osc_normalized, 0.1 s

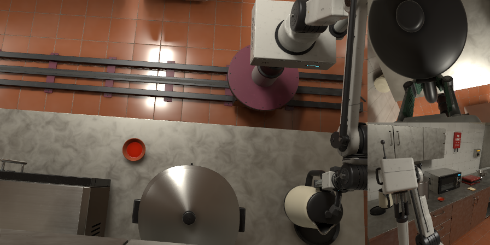R 722 10 231, 11 -1 -99, -7 -100 1, 4. Base. Camera 754 -460 1378, -19 -2 -98, -7 100 -1

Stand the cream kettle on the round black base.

[0.082, 0.096, -0.024, 0.000, 0.000, 0.000, 1.00, 0.000, 0.000, 0.000]
